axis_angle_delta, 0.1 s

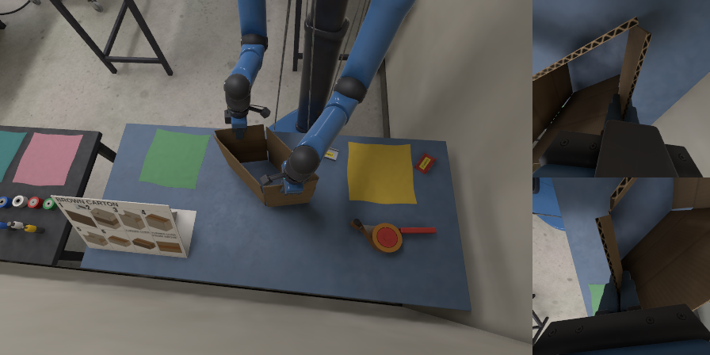R 464 -119 246, 16 -7 -98, 86 49 10, 7. L 588 111 245, 10 -19 -98, 87 50 -1, 7. Base. Camera 833 208 1067, -29 -19 -94, -41 91 -6

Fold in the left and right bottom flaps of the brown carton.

right position: -0.6 0.0 0.0; rotation: -0.37 0.82 0.44 1.1; gripper: 0.6
left position: 0.6 -0.1 0.1; rotation: 0.48 -0.47 0.74 1.0; gripper: 0.5
base: 0.0 0.0 0.0
